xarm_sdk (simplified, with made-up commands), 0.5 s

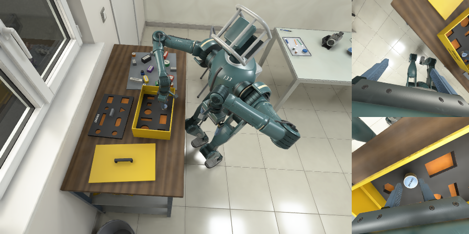R 390 -161 60, 0 1 -100, 73 68 1, 45. L 349 231 322, 0 0 -100, 0 -100 0, 110. Base. Camera 772 586 1107, -31 -48 -82, -87 49 4
right.set_servo_cartesian([390.1, -160.6, 60.2, 179.7, -0.2, 132.9])
right.set_gripper_position(344)
left.set_servo_cartesian([348.5, 230.7, 322.4, 180.0, 0.0, 0.0])
left.set_gripper_position(850)
base.move(0.0, 0.0, 0.0)

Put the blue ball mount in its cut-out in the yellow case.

right.set_servo_cartesian([388.3, -216.8, 126.6, 179.6, -0.1, 133.4])
left.set_servo_cartesian([348.4, 230.8, 322.2, 180.0, 0.0, 0.0])
base.move(-0.2, -0.1, 0.0)
